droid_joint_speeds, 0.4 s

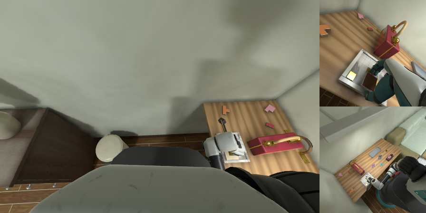R joints -27 10 113 -27 -86 93, 219 -373 835, 2 2 -100, 6 -100 -2, 52, tips 15 13 124, 24 80 125, 6 80 126, -10 40 66, -21 39 59. Torso joints 458. Base. Camera 55 -2 1544, 50 2 -86, 3 -100 0

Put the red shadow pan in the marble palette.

[0.20, 0.23, 0.25, 0.21, -0.51, -0.02, 0.39, 0.000, -0.007, 0.000, 0.000, 0.010, 0.000, 0.000, 0.009, -0.003, 0.000, 0.000, 0.000, 0.000, 0.000, 0.000, 0.000, 0.000, 0.000, 0.000]
